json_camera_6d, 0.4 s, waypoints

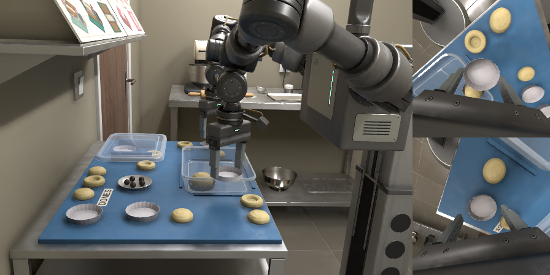R 23 -18 1343, -4 96 28, -71 17 -68, 85. L 52 79 931, -4 96 28, -72 16 -68, 78. Base. Camera 430, 4 -96 -28
{"right": {"position": [0.023, -0.018, 1.343], "rotation": [0.700, 0.227, -0.677, -0.713, 0.168, -0.681], "gripper": 0.085}, "left": {"position": [0.052, 0.079, 0.931], "rotation": [0.698, 0.226, -0.680, -0.715, 0.164, -0.679], "gripper": 0.078}, "base": [0.000, 0.000, 0.000]}

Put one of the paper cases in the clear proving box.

{"right": {"position": [0.023, -0.018, 1.343], "rotation": [0.700, 0.227, -0.677, -0.713, 0.168, -0.681], "gripper": 0.085}, "left": {"position": [0.074, 0.070, 1.005], "rotation": [0.696, 0.228, -0.681, -0.717, 0.168, -0.676], "gripper": 0.076}, "base": [0.000, 0.000, 0.000]}
